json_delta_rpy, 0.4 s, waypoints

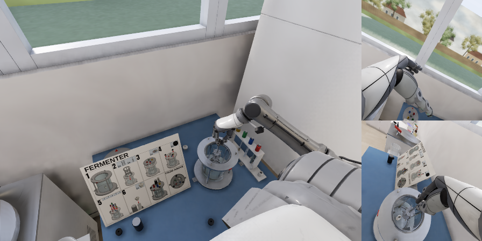R 393 -493 1019, 0 0 -100, 69 72 0, 0, tips 18 45 135, 26 59 136, 7 51 135, -11 45 65. L 530 143 1511, 27 -85 -45, -96 -26 -7, 104, tips 9 10 133, 25 -112 135, 6 -113 135, -11 -113 131. Base. Head -38 44. Camera 119 -52 1623, 57 -44 -70, -61 -79 0

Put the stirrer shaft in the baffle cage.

{"right": {"position": {"x": -0.8, "y": 0.2, "z": -20.4}, "rotation": {"roll": -0.2, "pitch": -0.2, "yaw": -0.1}, "thumb": {"thumb_x": 0.7, "thumb_y": 5.3, "thumb_z": -1.6}, "index": {"index_x": -1.2, "index_y": -4.5, "index_z": -1.5}, "middle": {"middle_x": -0.1, "middle_y": -0.7, "middle_z": -0.4}, "ring": {"ring_x": 0.0, "ring_y": 0.0, "ring_z": -0.1}}, "left": {"position": {"x": 0.1, "y": 0.7, "z": -0.1}, "rotation": {"roll": -0.1, "pitch": -0.1, "yaw": 0.0}}, "base": {"forward": -0.5, "left": 0.0, "turn_left": 0.0}}
